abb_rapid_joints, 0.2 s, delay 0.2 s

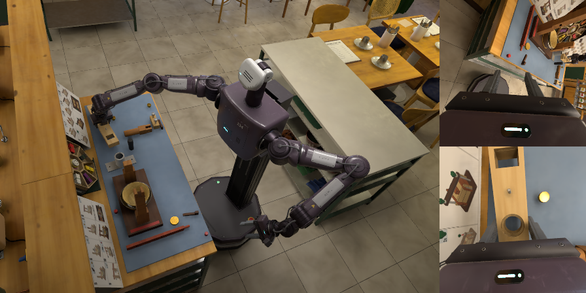R joints 82 48 -124 32 -62 12 -2, 508 -654 66, -4 -31 -95, -100 10 1, 60. L joints 66 126 -92 131 -32 31 -69, 311 348 211, 42 -58 -70, 0 -77 64, 52. Torso joints 739. Base. Camera 867 584 1490, -46 -41 -79, -77 62 13
T_ROB_R: MoveAbsJ [82.3,48.0,-124.3,31.6,-61.6,11.8,-1.6], vmax, fine, tool0;
T_ROB_R: g_MoveTo 59.9;
T_ROB_L: MoveAbsJ [66.3,126.1,-92.4,130.7,-32.3,31.0,-69.2], vmax, fine, tool0;
T_ROB_L: g_MoveTo 51.9;
Set_torso [738.9];
Set_base [0.0,0.0,0.0];

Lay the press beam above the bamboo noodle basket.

T_ROB_R: MoveAbsJ [98.5,60.4,-122.6,56.9,-68.0,8.9,-18.8], vmax, fine, tool0;
T_ROB_R: g_MoveTo 49.9;
T_ROB_L: MoveAbsJ [66.3,126.0,-92.4,130.6,-32.3,31.0,-69.1], vmax, fine, tool0;
